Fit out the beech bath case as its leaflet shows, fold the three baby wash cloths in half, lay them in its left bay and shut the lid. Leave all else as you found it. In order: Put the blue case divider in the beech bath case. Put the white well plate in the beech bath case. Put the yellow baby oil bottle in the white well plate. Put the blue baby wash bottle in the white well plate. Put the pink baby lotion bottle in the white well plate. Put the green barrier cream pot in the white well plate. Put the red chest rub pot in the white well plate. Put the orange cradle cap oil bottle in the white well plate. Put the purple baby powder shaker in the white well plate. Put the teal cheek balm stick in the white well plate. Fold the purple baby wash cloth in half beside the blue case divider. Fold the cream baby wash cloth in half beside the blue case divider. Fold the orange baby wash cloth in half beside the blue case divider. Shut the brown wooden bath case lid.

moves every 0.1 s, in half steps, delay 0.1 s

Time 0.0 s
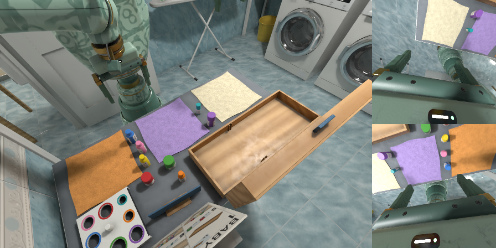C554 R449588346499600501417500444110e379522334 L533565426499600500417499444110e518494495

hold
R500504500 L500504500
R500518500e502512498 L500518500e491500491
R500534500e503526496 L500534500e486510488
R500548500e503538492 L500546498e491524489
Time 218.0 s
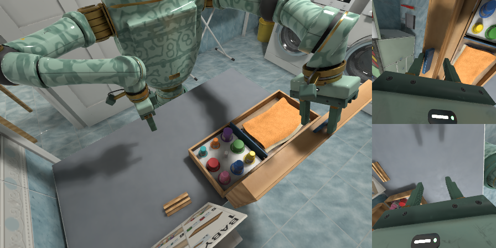C554 R457624342504600493456508589056e384554339 L573594311524590465449543575049e564558402

L483494522
L483496524500500502495
L483494524
L483494524500500500489
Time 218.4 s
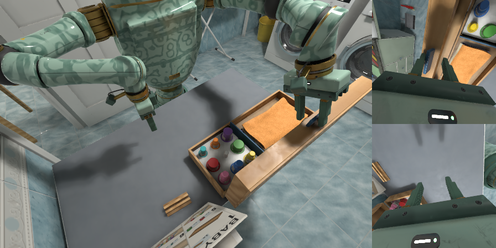C554 R457624342504600493456508589056e384554339 L570593315524590465449543575041e568558405

L483494522
L483494522502500500491
L483494522
L483496524500500500490
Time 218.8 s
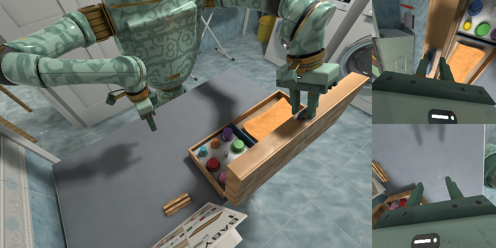C554 R457624342504600493456508589056e384554339 L567592320524590465449543575027e572557408

L481496527
L481498527498500500490
L481500527
L479502527498500498490e517492520
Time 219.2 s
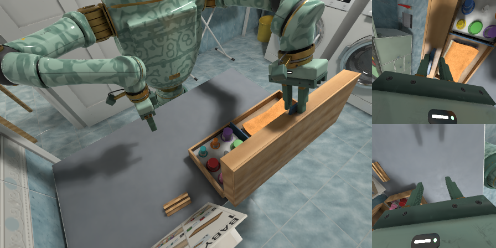C554 R457624342504600493456508589056e384554339 L564593325524591466449542575024e575557411

L480504529496500499500
L480506529494500497500
L481508527491500493500
L481510525489500493504
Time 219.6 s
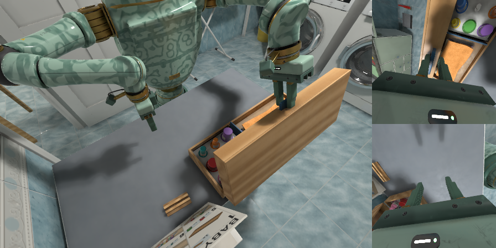C554 R457624341504600493456508589056e384554339 L559594331525589463450545574021e579556416

L481510525487500492500
L483512522487500492500
L484510520489500493500
L488506514493500495504
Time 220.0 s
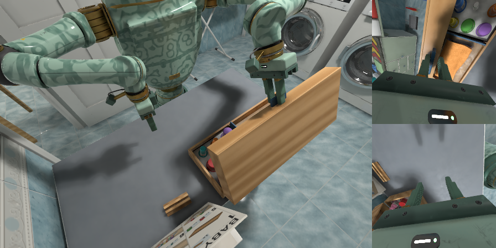C554 R457624342504600493456508589056e384554339 L556596336530585457452552570020e582558419

L493502507496500497500
L496500503
hold
hold
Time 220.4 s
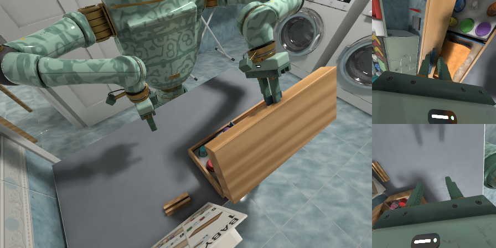C554 R457624342504600493456509589056e384554339 L555597338531583454453555569020e582558420

hold
L498500500498500498507
L498500502498500498510
L497502504500500500503
L497500504500500500494
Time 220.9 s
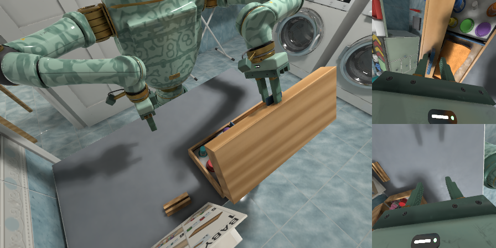C554 R457624342504600493456509589056e384554339 L555598338532583454454556569030e583558420

L497498506
L495494507500500500495
L493494511498500498500
L492498513494500497495
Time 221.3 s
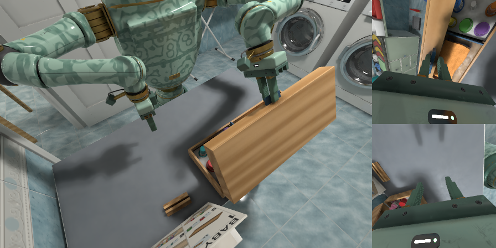C554 R457624342504600493456508589056e384554339 L554597339532583454454556569019e583558420

L490504515491500493500
L488510516489500491500
L486514518487500492500
L484516520487500492500
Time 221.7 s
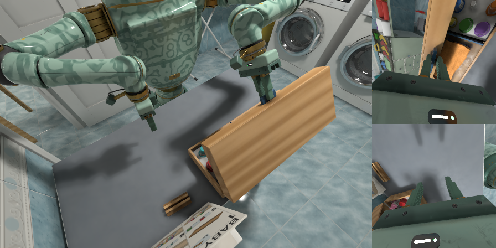C554 R457624342504600493456508589056e384554339 L552599342536577447457564563014e584559422

L485518522487500492500
L485520522487500490500
L485522522487500490500
L484522520489500491500
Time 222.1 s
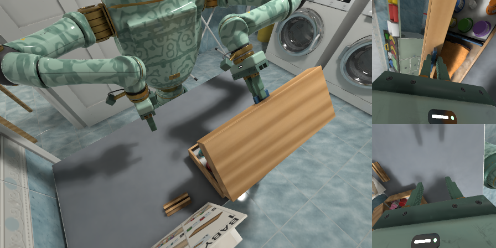C554 R457624342504600493456508589056e384554339 L549603346541569440461572557014e585561423

L484522520489500491500
L484524520489500491500
L486524520489500491500
L488524518489500491500
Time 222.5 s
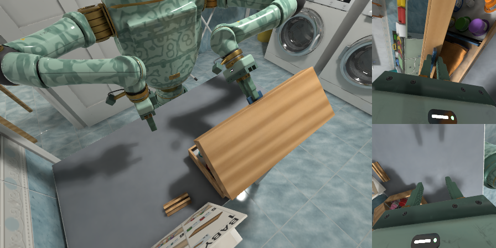C554 R457624342504600493456508589056e384554339 L546608351545560434466580550014e584566422

L488526518487500492500
L488526518489502491500
L490522513491502493500
L493516509493500495500
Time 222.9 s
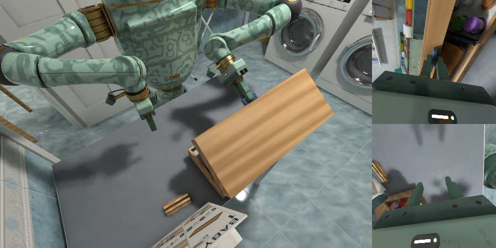C554 R457624342504600493456508589056e384554339 L544613354548552429471585544014e583571421

L497508506
hold
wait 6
L502500500
hold
